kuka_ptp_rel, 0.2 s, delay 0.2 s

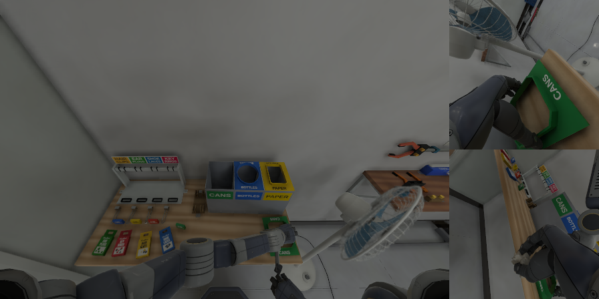R joints 18 -41 22 86 87 -63 -148, 189 -210 842, 44 0 -90, 55 79 27, 14, tips 16 27 125, 21 55 126, 4 57 126, -13 51 123, -28 51 109. L joints -50 42 -46 20 8 -15 -5, 385 -282 825, 44 2 -90, -4 100 0, 96, tips 14 15 122, 20 -107 123, 4 -104 125, -12 -101 122, -27 -99 105. Torso joints 781. Base. Head 0 42. Camera 115 -1 1649, 74 0 -67, 0 -100 0

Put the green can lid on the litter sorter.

R: GRIP(0.0)
L: PTP_REL {A1 1.27, A2 -0.72, A3 -0.19, A4 2.90, A5 -0.38, A6 -1.81, A7 -0.32}
L: GRIP(88.8)
